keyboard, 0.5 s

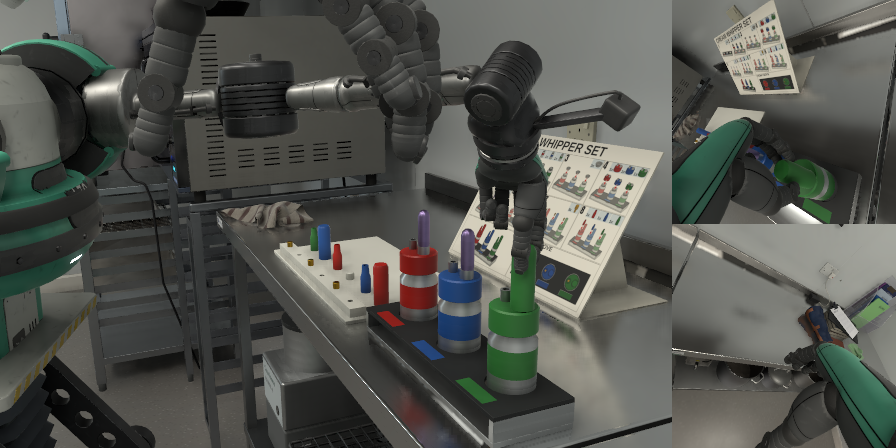R -28 28 287, -1 100 0, 99 1 -13, 96, tips 15 -12 123, 21 106 124, 4 106 125, -13 107 122, -28 104 102. L 205 221 695, -1 100 0, -38 -1 -93, 23, tips 15 -27 124, 24 -65 125, 6 -65 125, -10 -40 65, -22 -39 59. Base. Camera 426, -1 25 97, 100 3 0

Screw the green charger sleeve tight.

L> f6 e38 x19 thumb 3 -24 -8 index -2 9 -4 middle -1 10 -4 ring 0 0 -3 little 1 0 -2
